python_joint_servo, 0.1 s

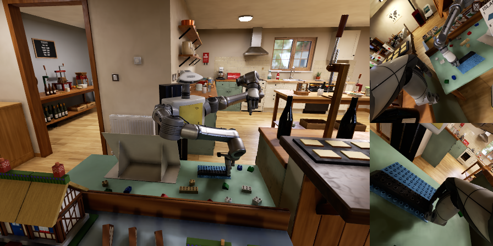R joints 87 46 -86 102 130 -64 -78, 527 -54 27, 0 0 -100, -74 68 0, 16, tips 15 27 134, 16 71 135, 7 49 68, -11 46 60. L joints 74 83 -27 137 107 -78 35, 461 200 340, 0 0 -100, -71 71 0, 34, tips 13 -16 134, 16 -85 135, 7 -47 80, -11 -44 71. Torso joints 550. Base. Camera 1141 -847 637, -75 58 -30, 61 79 0
right.servo_j([1.517, 0.803, -1.507, 1.784, 2.266, -1.114, -1.357])
right.gripper.move(0.016)
right.move_thumb(0.015, 0.027, 0.134)
right.move_index(0.016, 0.071, 0.135)
right.move_middle(0.007, 0.049, 0.068)
right.move_ring(-0.011, 0.046, 0.060)
left.servo_j([1.294, 1.448, -0.473, 2.394, 1.874, -1.369, 0.606])
left.gripper.move(0.034)
left.move_thumb(0.013, -0.016, 0.134)
left.move_index(0.016, -0.085, 0.135)
left.move_middle(0.007, -0.047, 0.080)
left.move_ring(-0.011, -0.044, 0.071)
torso.move(0.550)
base.move(0.000, 0.000, 0.000)

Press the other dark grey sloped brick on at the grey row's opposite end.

right.servo_j([1.519, 0.805, -1.503, 1.787, 2.266, -1.116, -1.353])
right.gripper.move(0.015)
right.move_thumb(0.015, 0.028, 0.133)
right.move_index(0.017, 0.070, 0.135)
right.move_ring(-0.011, 0.046, 0.061)
left.servo_j([1.296, 1.449, -0.470, 2.395, 1.877, -1.370, 0.608])
left.move_index(0.016, -0.086, 0.135)
left.move_ring(-0.011, -0.044, 0.070)
